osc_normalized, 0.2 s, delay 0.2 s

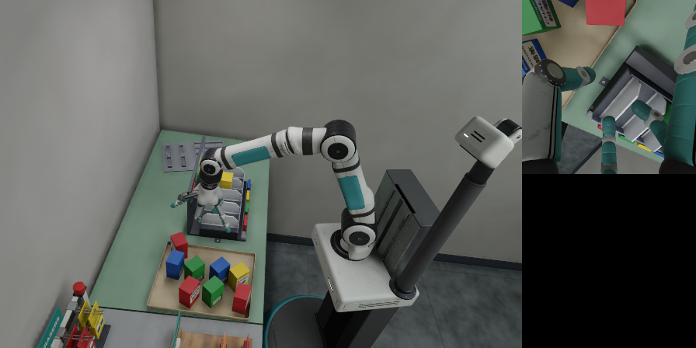R 573 -176 190, 7 -2 -100, -51 -86 -2, 58, tips 0 -38 147, 110 -36 132, 22 30 146, -22 30 147, -112 -36 129. Base. Camera 654 774 1228, -21 -73 -65, -98 16 13

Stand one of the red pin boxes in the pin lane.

[0.205, 0.078, -0.129, 0.027, 0.041, -0.358, 0.26, 0.000, 0.000, 0.000, 0.000, 0.000, 0.000, 0.000, 0.000, 0.000, 0.000, 0.000, 0.000, 0.000, 0.000, 0.000, 0.000, 0.000, 0.000]
